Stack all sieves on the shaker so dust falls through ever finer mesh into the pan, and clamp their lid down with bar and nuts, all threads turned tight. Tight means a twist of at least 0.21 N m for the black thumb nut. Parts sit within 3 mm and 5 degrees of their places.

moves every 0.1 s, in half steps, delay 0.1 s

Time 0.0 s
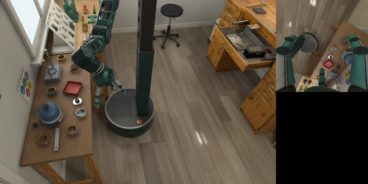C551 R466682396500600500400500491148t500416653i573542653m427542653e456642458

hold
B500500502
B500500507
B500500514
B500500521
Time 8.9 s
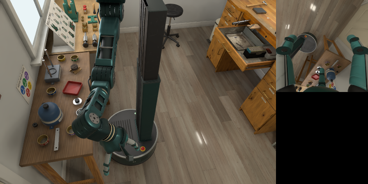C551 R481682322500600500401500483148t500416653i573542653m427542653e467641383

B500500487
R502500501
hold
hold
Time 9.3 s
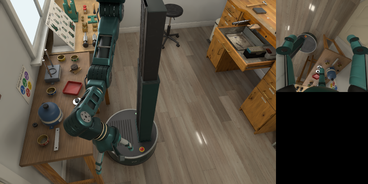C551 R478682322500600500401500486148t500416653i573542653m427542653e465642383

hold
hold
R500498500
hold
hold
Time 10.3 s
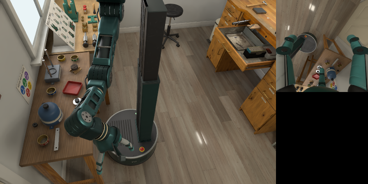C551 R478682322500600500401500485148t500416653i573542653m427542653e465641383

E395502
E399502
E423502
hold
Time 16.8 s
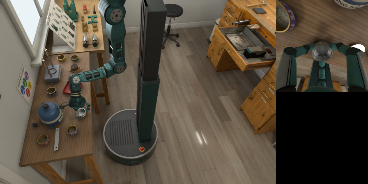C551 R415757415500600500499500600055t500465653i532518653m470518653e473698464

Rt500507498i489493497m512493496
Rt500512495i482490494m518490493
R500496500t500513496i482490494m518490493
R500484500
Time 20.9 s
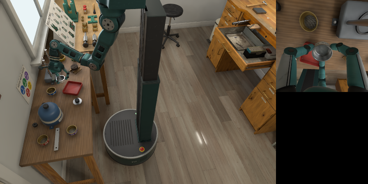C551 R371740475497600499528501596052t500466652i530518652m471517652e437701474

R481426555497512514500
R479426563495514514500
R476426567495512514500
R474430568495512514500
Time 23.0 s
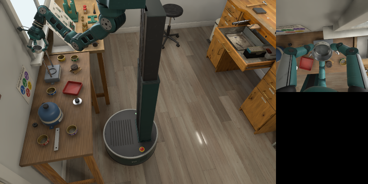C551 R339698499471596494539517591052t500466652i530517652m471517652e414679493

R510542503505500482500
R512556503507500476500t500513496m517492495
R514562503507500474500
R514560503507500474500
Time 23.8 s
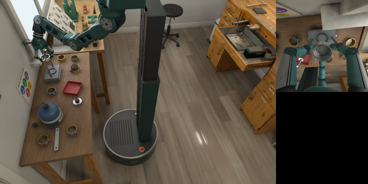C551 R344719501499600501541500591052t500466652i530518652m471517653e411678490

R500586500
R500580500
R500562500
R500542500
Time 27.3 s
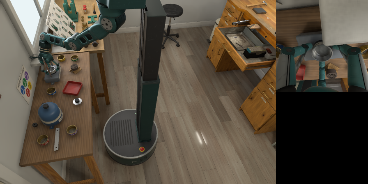C551 R345747501502600501541499591071t500456653i538522653m462522653e411677490

hold
hold
R500498500
R500484500
R500464498
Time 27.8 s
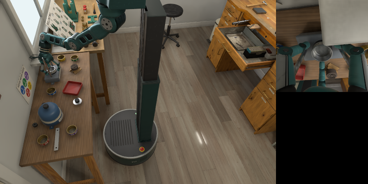C551 R345747501501600501541499591078t500453652i541524652m459524653e411677490

R500436500
R500414500
R500402500
R500396498500502500500
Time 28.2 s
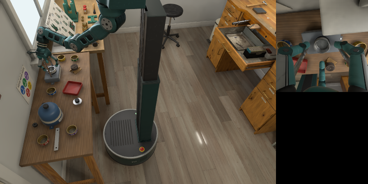C551 R345732501501600501541499591078t500453652i541524652m459524653e411678490

R498400492500504504500
R497408480498506508500
R502424460496506508500
R505444440498506508500
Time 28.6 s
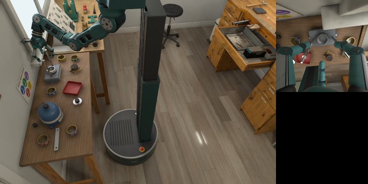C551 R344712499497600501544501590078t500453652i541524652m459524653e410677490

R510462417
R517476403500500502500
R527490398
R535502402500498498500
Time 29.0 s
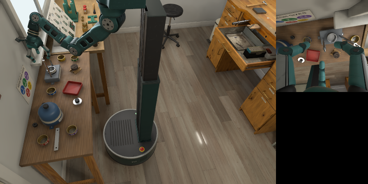C551 R346703482493600501546503589078t500453652i541524652m459524653e412682481

R543512406
R551520409
R558528415498498498500
R560532417
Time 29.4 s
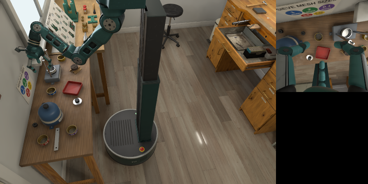C551 R356705461493600501545502589078t500453652i541524652m459524653e418690470

R558534419
R560536421500500496500
R560538421500498496500
R560538421
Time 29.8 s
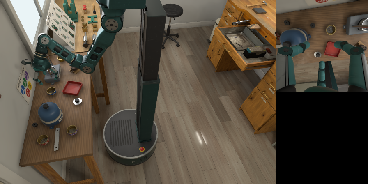C551 R369712443495600500545502589078t500453652i541524652m459524653e430698461

R560538421
R558538421500500498500
R558538421500498496500
R558540421
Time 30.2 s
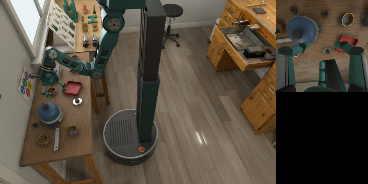C551 R382721426496600501544501590078t500453652i541524652m459524653e443703455

R556542421498500498500
R554544419498500498500
R552544419498498498500
R550546419498498498500
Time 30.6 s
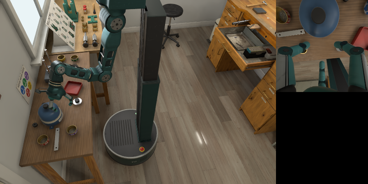C551 R396731406498600501543500590078t500453652i541524652m459524653e454706452

R544548422498498498500
R540546426
R531538440
R522526457498500498500
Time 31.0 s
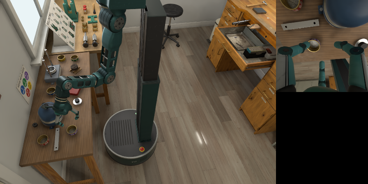C551 R405740391499600501542500591078t500453652i541524652m459524653e457706450

R511514473
R503506488
R502504496
hold
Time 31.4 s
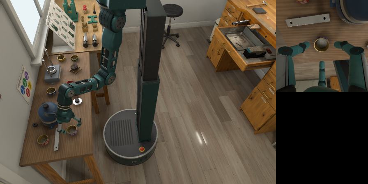C551 R408744384500600500542500591078t500453652i541524652m459524653e457706447

hold
hold
hold
R500510500t500505500i496497500m505497499
R500524500
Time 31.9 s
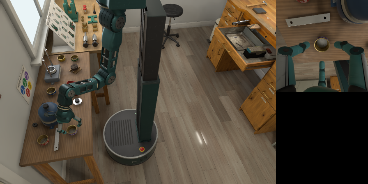C551 R408745384500600500542500591078t500453652i541524652m459524653e457706448

R500538500t500501501i499500500m501500500
R498546500t500504500i494497499m505497499
R498542500t500501500i498499500m501499500
R500532500t500504499i495497499m505497499
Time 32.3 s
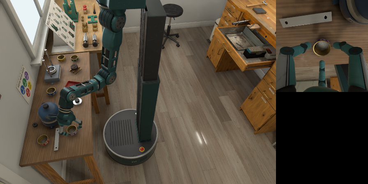C551 R408752384500600500542500591071t500456653i538522652m462522652e458706449

R500518500t500499500i501500500m499500500
R500510500t500499500
Rm498501501
hold
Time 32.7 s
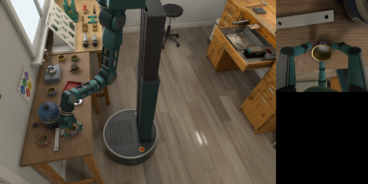C551 R408757384500600500542500591066t500458652i535520652m465520652e459706449

hold
Rt500505500i496498500m504498500
hold
Rm505497500
Rt500505500i496498500m505497500
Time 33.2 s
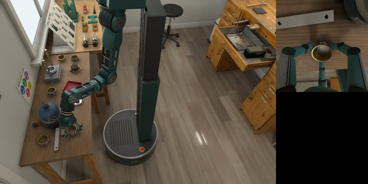C551 R408757384500600500542500591060t500462652i533519652m466519653e459707449

Ri496498500
Rt500504500m505497500
Rt500502500m503498499
Rt500507498i491495498m510494497
Rt500512496i485491495m516491494
Rt500513495i483490493m517490493
R500490500t500513496i484490494
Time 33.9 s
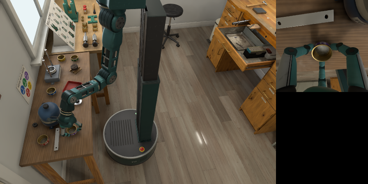C551 R408757384500600500542500591052t500466652i530518652m471517652e459707449

R500474500
R496458508m516491494
R493442524
R486434547500500502500
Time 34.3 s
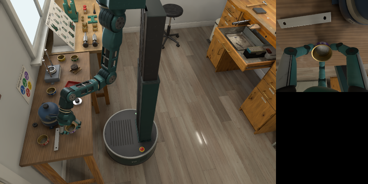C551 R407748386500600499542501591052t500466652i530517652m471517652e458707450

R476436567500502502500
R468438582500502502500
R465440586500502502500
R461444586500502502500
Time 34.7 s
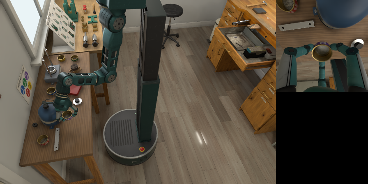C551 R402736400498600499543502590052t500466652i530517652m471517652e458707453

R456448584500504502500
R454450585500504502500
R448450585500502502500
R444452583500502504500
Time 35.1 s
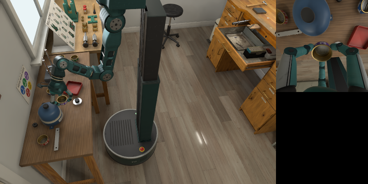C551 R391724421496600498545504589052t500466652i530517652m471517652e451706456

R442454583500502504500
R442456581498502502500
R438458579498502502500
R436460580500502504500
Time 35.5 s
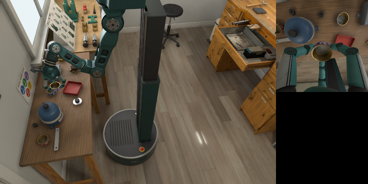C551 R379715437494600496546506588052t500466652i530517652m471517652e442703459

R438460579
R438460579500502502500
R438460579500504502500
R438460579500502504500
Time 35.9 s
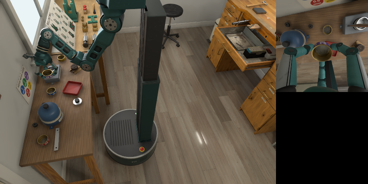C551 R364706456492600496548508588052t500466652i530517652m471517652e425695469

R440462581
R442466585500500504500
R447468589
R451474593500496502500
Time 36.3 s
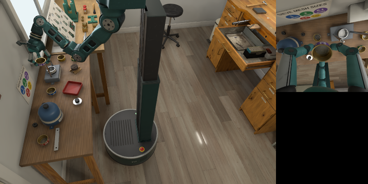C551 R352699472490599496548509588052t500466652i530517652m471517652e416688477

R457482596502494502500
R467498592502492502500
R476514577504490498500
R489536559506490494500
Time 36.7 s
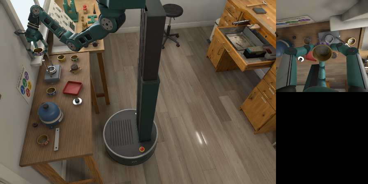C551 R344697493490599495543509590052t500466652i530517652m471517652e409677488

R500560540505488490500i484490494
R505582524505488490500
R507596510505490490500i484490494
R508602504504494494500i485489494
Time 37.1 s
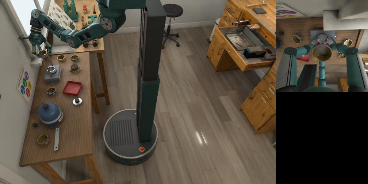C551 R344715501499600499535501594052t500466652i530517652m471517652e409674492

R504602500502498498500i485489494
R502590500i485489494
R500568500i485489494
R500544500i485489494
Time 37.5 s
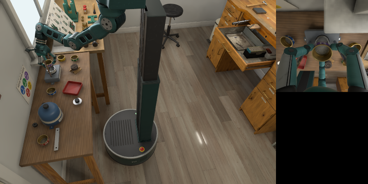C551 R344734501500600500534500594052t500466652i530517652m471517652e410677491

R500524500i485489494
R502510498i485489494
Ri485489494
R500498500i485489494
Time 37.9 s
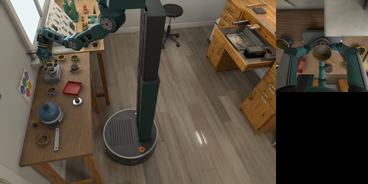C551 R345738501500600500534500594052t500466652i530517652m471517652e411677491

Ri485489494
Ri485489494
Ri485489494m515491494
Ri485489494
Ri485489494
Ri485489494
R502504500i485489494
R502512500i485489493
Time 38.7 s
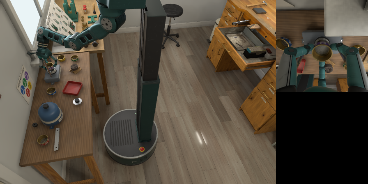C551 R344738501500600500534500594052t500466652i530517652m471517652e411677491

R502516500502500500500i485489493
R500514498i485489494
R500512498i485489494
R500506500i485489494
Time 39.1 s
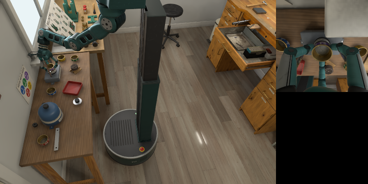C551 R345741501500600501534499594052t500466652i530517652m471517652e411678490

R500502500i485489494
R500502500500500502500i485489494
Ri485489494
Ri485489494
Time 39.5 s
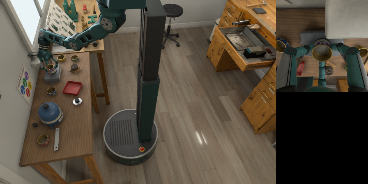C551 R345742501499600501534500594052t500466652i530517652m471517652e411678490

Ri485489494
Rt500506499i492494498m508495498
R500502500t500499500i499500500m501500500
Ri501500500m499500500
Rt500499500i501501500m499501500
Rt500498500i501501500m498501500
Rt500497500i502501500m498501500
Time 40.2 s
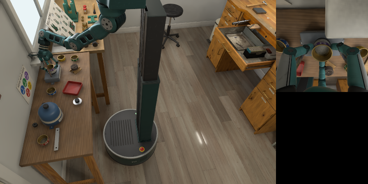C551 R345742501499600501534500594056t500464652i532518652m469518652e411678490

Rt500491500i508504500m492505500
Rt500490500i509505500m491505500
Ri507504500
hold
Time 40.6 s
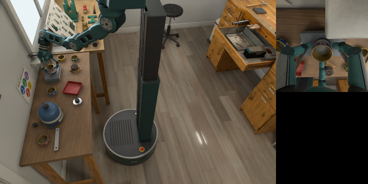C551 R345742501499600501534500594073t500455652i539523652m462522652e411678490

Rm498501500
hold
R500490500
R500474500
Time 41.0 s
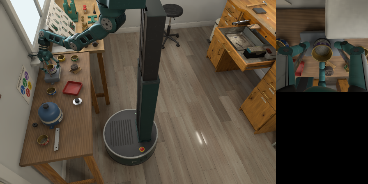C551 R345741501499600501534500594078t500453652i541524652m460523652e411678490

R500450500
R500426500
R500414500
R500420500
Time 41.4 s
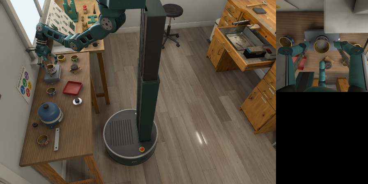C551 R345727501499600501534500594078t500453652i541524652m459523652e411678490

R496440504500498502500
R491470513502498508500
R485492525505498518500
R484508535507500528500
